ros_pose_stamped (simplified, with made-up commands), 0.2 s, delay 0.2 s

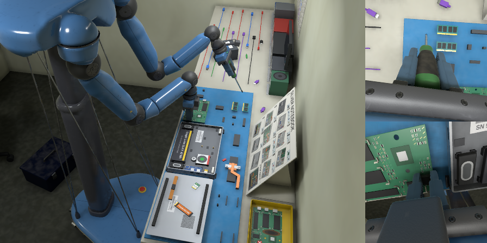R 368 173 36, 0 0 -100, -1 -100 0, 16. L 541 382 183, 47 -1 -88, -11 -99 -5, 30. Base. Camera 618 -1194 1259, -15 73 -67, 98 19 -1
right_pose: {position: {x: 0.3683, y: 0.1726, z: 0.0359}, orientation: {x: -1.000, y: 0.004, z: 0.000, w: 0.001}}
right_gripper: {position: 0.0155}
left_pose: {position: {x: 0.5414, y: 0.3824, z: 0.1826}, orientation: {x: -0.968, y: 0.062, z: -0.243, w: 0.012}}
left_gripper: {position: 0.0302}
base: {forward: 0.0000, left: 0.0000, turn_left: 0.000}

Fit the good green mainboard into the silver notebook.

right_pose: {position: {x: 0.3683, y: 0.1725, z: 0.0510}, orientation: {x: -1.000, y: 0.004, z: -0.001, w: 0.002}}
right_gripper: {position: 0.0082}
left_pose: {position: {x: 0.5412, y: 0.3823, z: 0.1830}, orientation: {x: -0.968, y: 0.062, z: -0.243, w: 0.012}}
left_gripper: {position: 0.0201}
base: {forward: 0.0000, left: -0.0001, turn_left: 0.000}
